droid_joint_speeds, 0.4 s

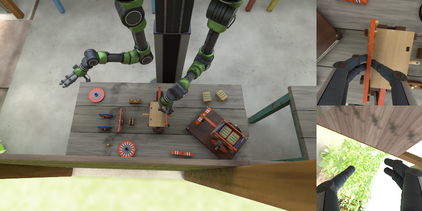R joints 67 -12 132 1 -72 -37, 323 -645 326, 72 -69 -11, 38 25 89, 66, tips 0 -42 145, 12 41 147, -12 41 147. L joints -33 -2 117 24 -83 122, 431 -31 163, 25 5 -97, 1 -100 -5, 2, tips 0 9 144, 12 -10 146, -12 -10 146. Torso joints 728. Base. Camera 811 -57 1302, -35 -2 -94, -2 100 -2

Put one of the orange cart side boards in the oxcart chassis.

[-0.03, -0.06, 0.10, -0.03, -0.20, -0.38, 0.68, 0.000, 0.035, 0.000, 0.000, -0.033, 0.000, 0.000, -0.034, 0.000, 0.00, 0.00, 0.01, 0.00, -0.01, 0.00, 0.98, 0.000, 0.055, 0.027, 0.000, -0.047, 0.019, 0.000, -0.046, 0.019, 0.001, 0.000, 0.000, 0.000]
